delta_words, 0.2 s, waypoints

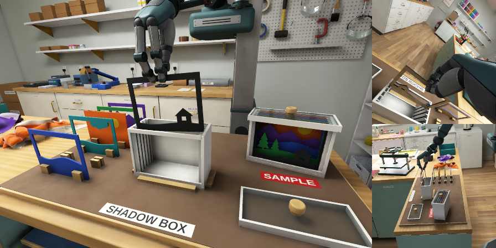R -49 25 336, 2 99 -11, -38 -10 -92, 0, tips 16 38 124, 21 51 125, 4 52 125. Base. Camera 263, -1 34 94, 100 3 0

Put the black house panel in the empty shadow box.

R right 3 down 7 tipaway 0t502509497i500493498m500498499 B500500500
